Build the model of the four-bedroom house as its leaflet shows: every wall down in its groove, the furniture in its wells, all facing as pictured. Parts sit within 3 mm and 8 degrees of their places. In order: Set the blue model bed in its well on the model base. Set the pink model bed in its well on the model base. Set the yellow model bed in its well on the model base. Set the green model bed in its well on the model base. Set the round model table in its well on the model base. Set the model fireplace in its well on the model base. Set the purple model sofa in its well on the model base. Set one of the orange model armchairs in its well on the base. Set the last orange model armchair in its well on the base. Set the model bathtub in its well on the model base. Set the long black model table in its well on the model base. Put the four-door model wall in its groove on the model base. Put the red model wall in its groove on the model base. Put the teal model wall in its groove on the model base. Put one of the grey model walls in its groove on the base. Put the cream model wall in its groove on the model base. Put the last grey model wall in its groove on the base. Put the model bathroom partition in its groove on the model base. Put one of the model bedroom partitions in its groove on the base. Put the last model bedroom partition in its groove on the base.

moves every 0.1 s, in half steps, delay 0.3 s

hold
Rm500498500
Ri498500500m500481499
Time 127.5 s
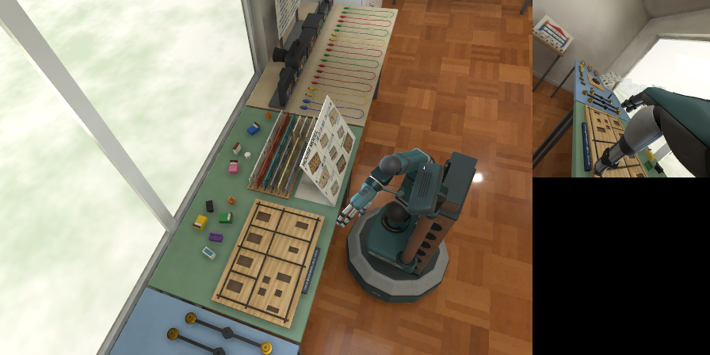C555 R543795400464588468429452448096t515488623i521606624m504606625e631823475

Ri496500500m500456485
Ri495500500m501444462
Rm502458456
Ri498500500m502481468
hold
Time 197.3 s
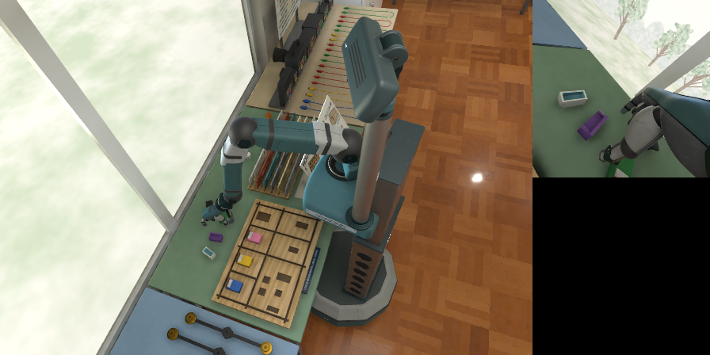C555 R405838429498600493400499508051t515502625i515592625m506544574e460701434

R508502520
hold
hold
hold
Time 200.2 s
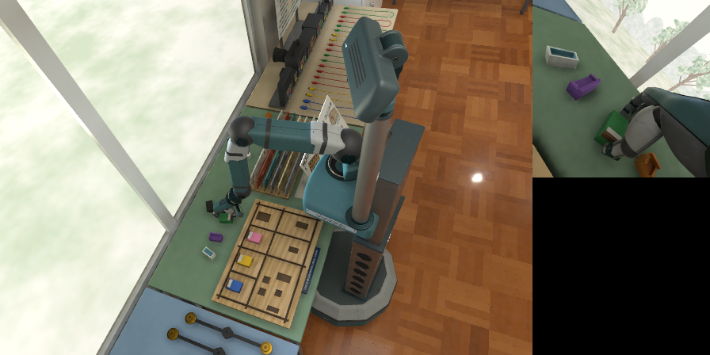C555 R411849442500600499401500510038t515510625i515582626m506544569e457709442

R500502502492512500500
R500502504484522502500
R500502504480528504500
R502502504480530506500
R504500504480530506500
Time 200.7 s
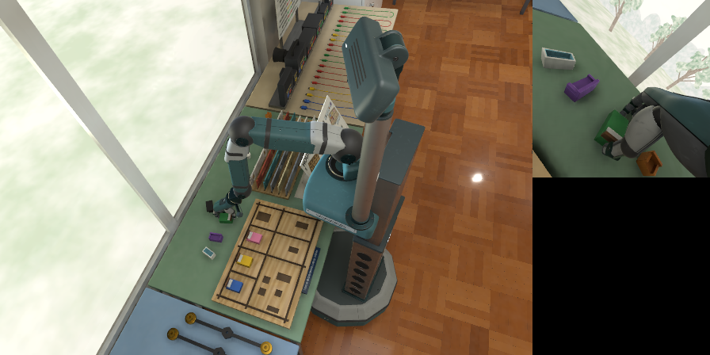C555 R411849442499600495401500516038t515510625i515582626m506544568e457710442

R504500504480528508500
R502502504480528510500
R502502504482526510500
R502502504488516506500
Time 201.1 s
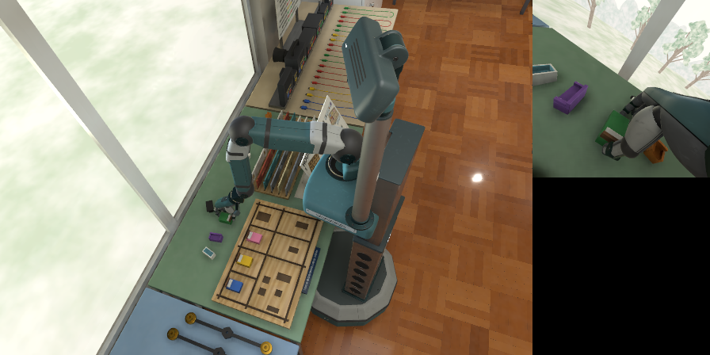C555 R412849442492598480407500537038t515510625i515582626m506544568e457711444

hold
hold
hold
Rt501508499i501492499
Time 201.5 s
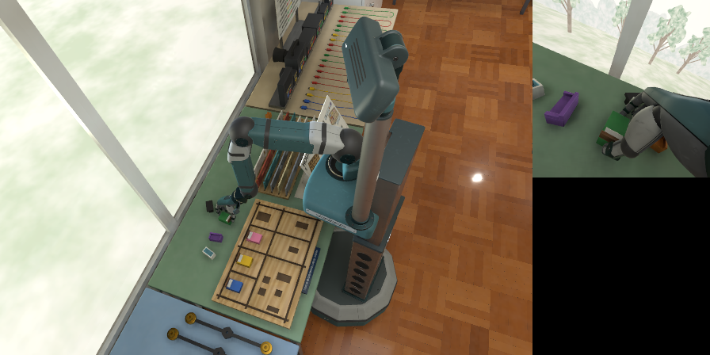C555 R412849443483594472414500550038t515510625i515582626m506544568e457713445

R500496500t501515498i501486498m500500499
R502476500502496498500t502519498i502482498m500500497
R504456498508490494500t501519498
R510458496516476484500t501520497i501481497m500500497
R516472494524462476500m500501497
R518480492528454472500i501480497
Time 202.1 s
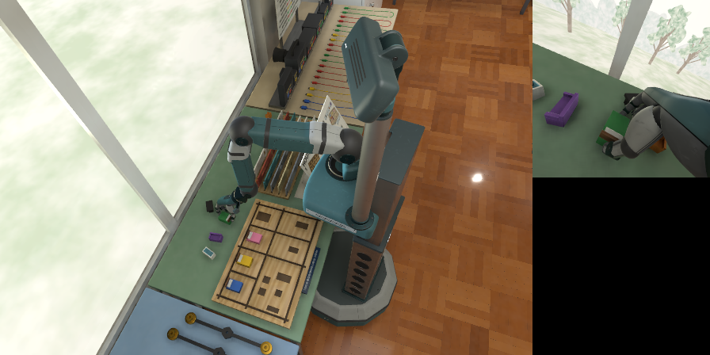C555 R412847443484595472413500550036t515511624i515581625m506544567e457711445

R518482492528450472500
R518484492526448472500
R520486492524446472500
R520486492520446472500
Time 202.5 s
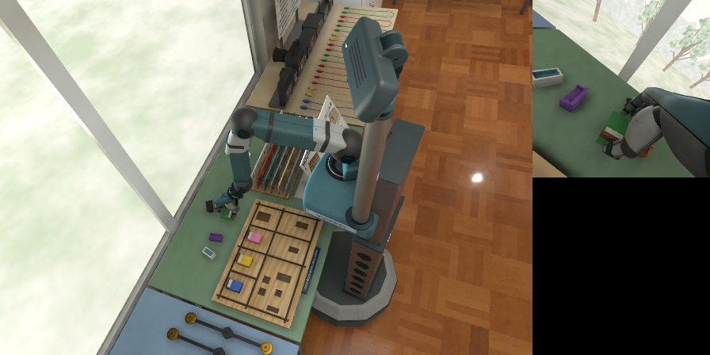C555 R415841442504599486404508527036t515512624i514581625m506545564e460700443

R522486492518444472500
R522486492516444474500
R524488492514444474500
R522488492512442474500
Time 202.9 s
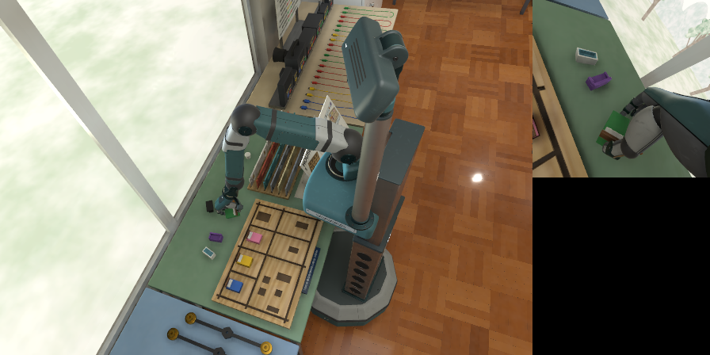C555 R421837441525596510404526491036t515512624i514581625m506545563e462695441

R524488492510442474500
R526488492508442474500
R526488494506442474500
R526490496502442474500
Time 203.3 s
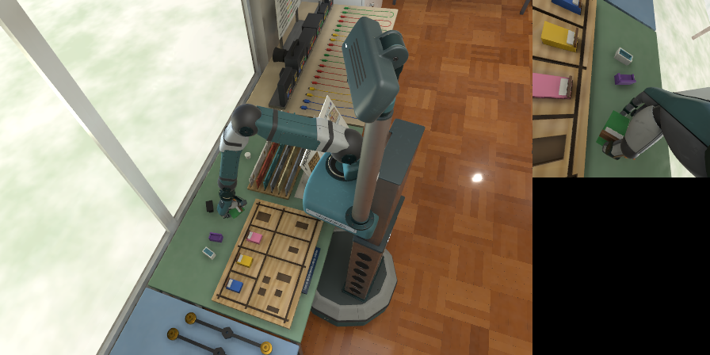C555 R426834441534588533422546457036t515512624i514581625m506545563e463693438

R526494496500442474500
R530500496498442474500
R530506496496442476500
R530508496494442476500
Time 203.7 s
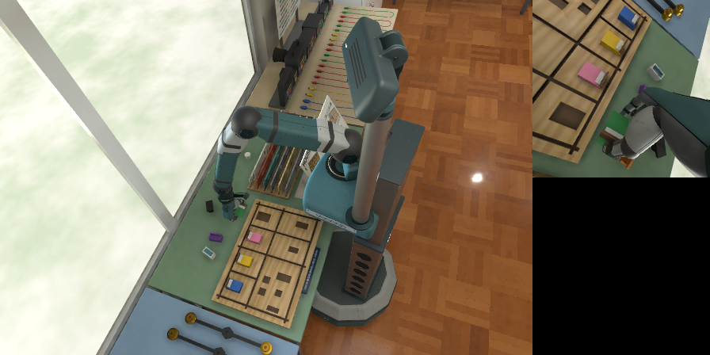C555 R431832440531580551456560432036t515512624i514581625m506545563e463693435

R530510498492442474500
R530510498488444472500
R530510498486444472500
R532508500484444472500
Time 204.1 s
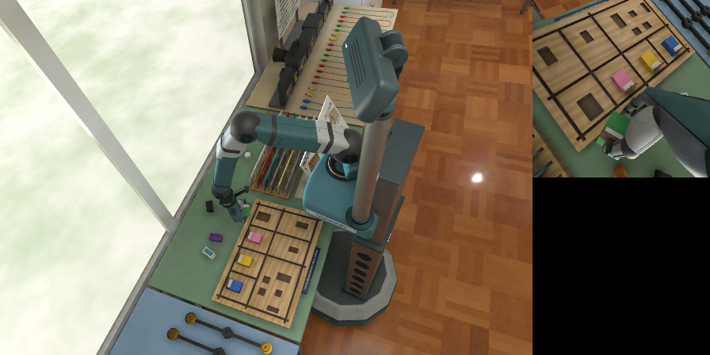C555 R437832440520577560500561421036t515512624i514581625m506545563e462695433

R530508500482446474500
R530508502478448472500
R530508502476448472500t500520497
R530508502474450472500
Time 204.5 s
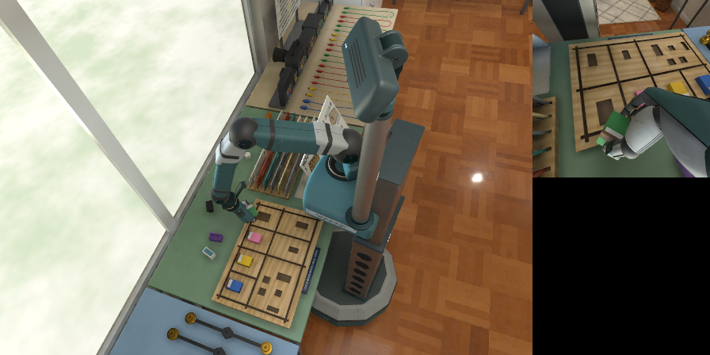C555 R443834439511580559545549425036t515512624i514581625m506545563e460700431

R528508500472454472500
R526508502472460474500
R518510502476468480500
R514516500484480486500
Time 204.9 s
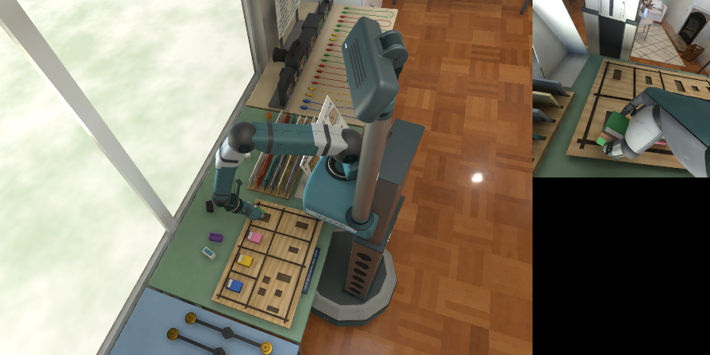C555 R450837439507588546578524443036t515512624i514581625m506545563e459705431

R508522500492490492500
R504516500496496496500
R500506500
hold
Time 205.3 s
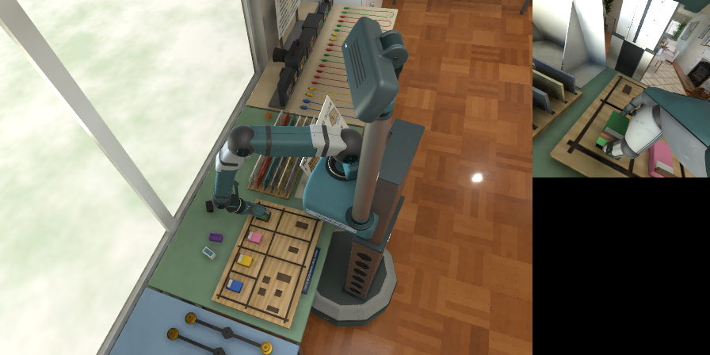C555 R454839439512594533592502461036t514512624i514581625m506545563e457710432

hold
hold
R500502500500500504500
R500504500502502506500
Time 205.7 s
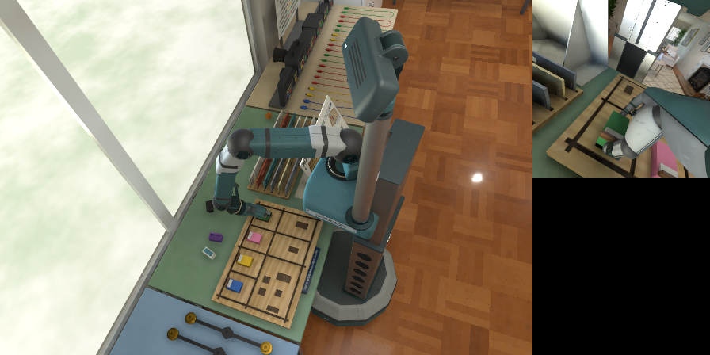C555 R455841439513594531593500463036t514512624i514581625m506545563e456713432

R500506500502504506500
R502506502502502506500
R502506502
R500506500
R500506500
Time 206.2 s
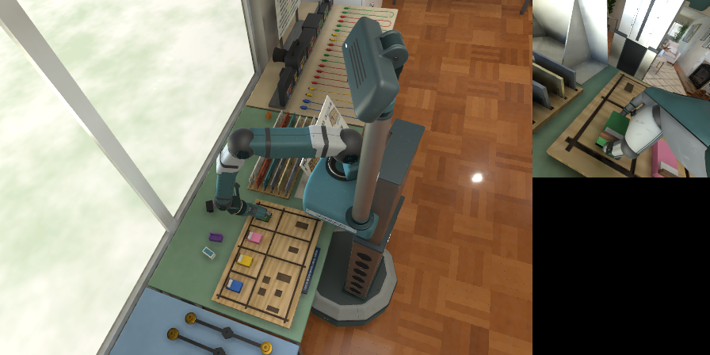C555 R454842439510594532592503462036t514512624i514581625m506545563e456712431

R500506500
R502502498
R502500496
R502502496500498500500
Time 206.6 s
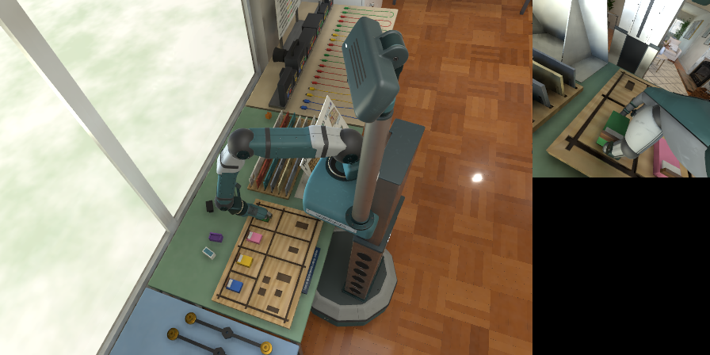C555 R455844439509594532592505461036t514512624i514581625m506545563e456712431

R500502496
R498502496500498496500
R498504498500500494500
R498506502500500494500
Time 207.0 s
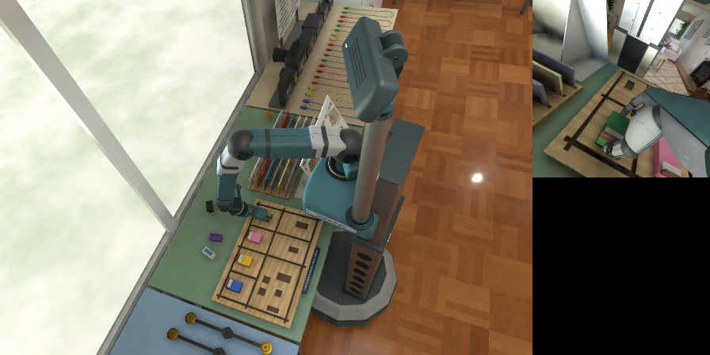C555 R455844438509594533592505462036t514512624i515581625m506545563e456713431

R498508504500500494500
R498506504
R498506504500502498500
hold
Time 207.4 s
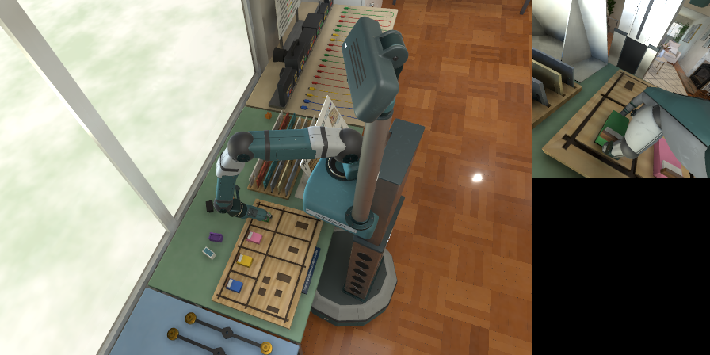C555 R455845438512594533593502462036t515512624i515581625m506545563e456715431

hold
hold
R500500500t500510499i501490499
Rt500499500i500499500
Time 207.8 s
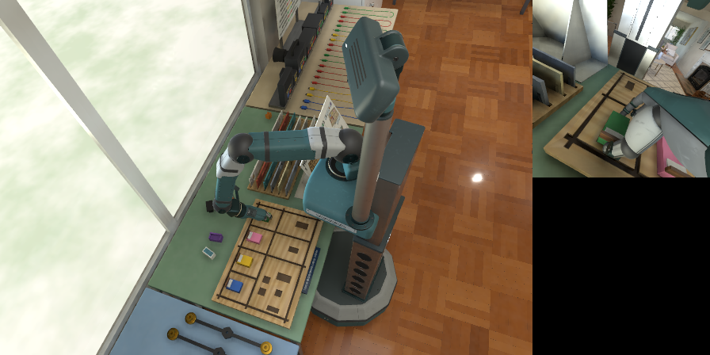C555 R454846439514594533592499462036t514512624i515581625m506545563e455718431

Rt500498500i500502500
Rt500496500i500504500
Rt500495500i500505500m500499503
Rt501496500i501505500m500499506
Rt501498500i501502500
R500498500m500500506
R500484500m500500505
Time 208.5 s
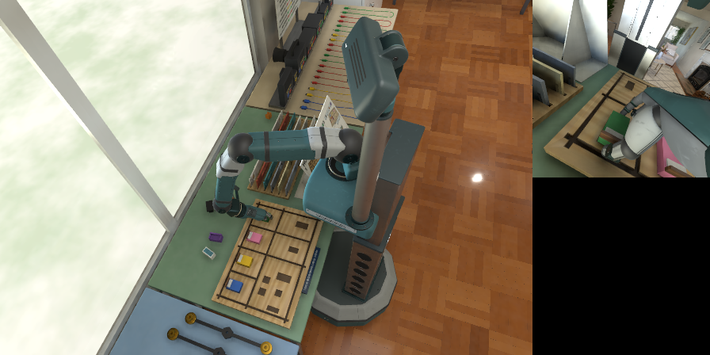C555 R454846439514594532592500462043t514507624i514586625m506544565e455717431

R500460502502502502500m500500504
R496448514508514506500m500500503
R488454530518530514500
R482466544524544520500
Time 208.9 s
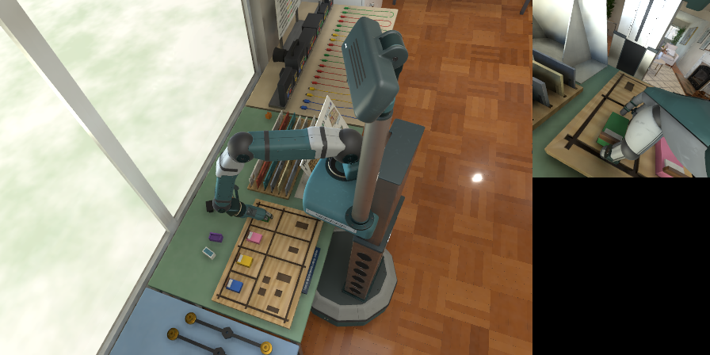C555 R454844439514594533592500462045t515506624i515587625m506544572e456716431

R480476550526550524500
R478482550526554524500
R478484550526556524500
R476484550524556522500
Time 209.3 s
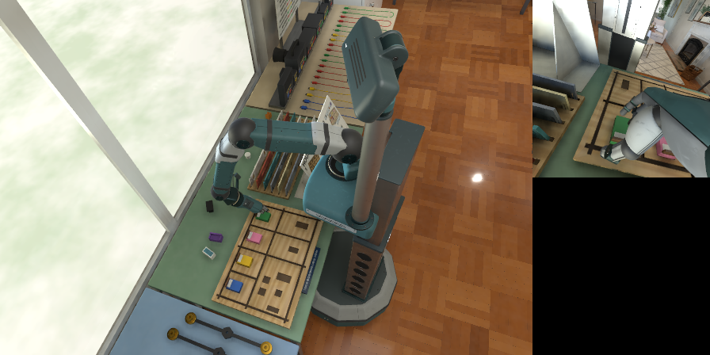C555 R452835446512590542579516441045t515506624i515587625m506544574e458705436

R476482550522556522500
R478484550522556522500
R478486552520558522500
R478490554518558522500
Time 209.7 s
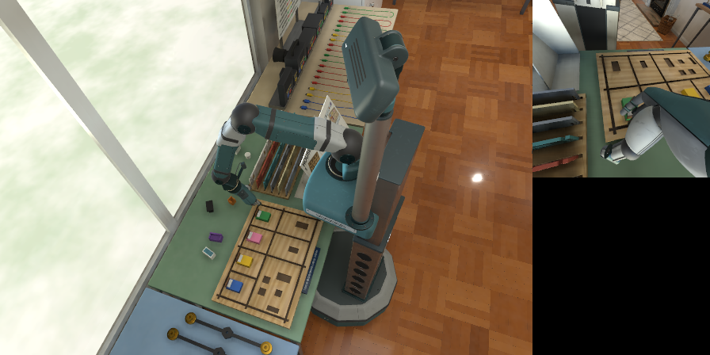C555 R447831458517583552545541421045t515506624i515587625m506544574e461699445

R480494556516558522500
R484496556516560520500
R484498558514560520500
R482498560514558522500
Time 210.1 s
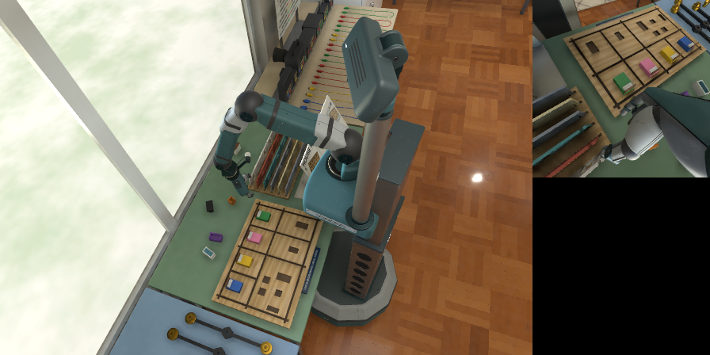C555 R443828470528579555501557418045t515506624i515587625m506544574e465694453

R484498560512558524500
R486498558510560524500
R486498560510560524500
R486498562508558524500
